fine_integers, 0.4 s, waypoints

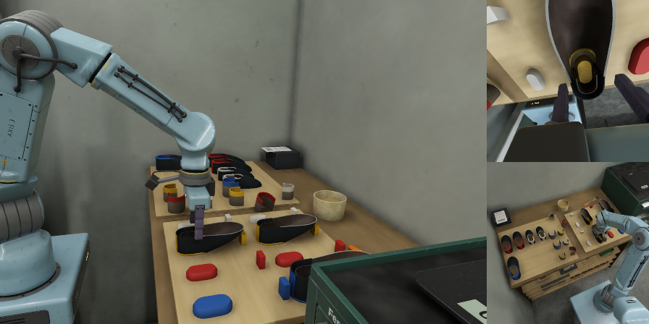R 461 -132 78, -3 1 -100, -1 -100 -1, 64. Camera 357 -820 416, 29 92 -28, 96 -29 3
46063,-13167,7842,-31334,169,446,6412

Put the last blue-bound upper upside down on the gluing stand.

45994,-9012,9882,-31337,196,413,2075
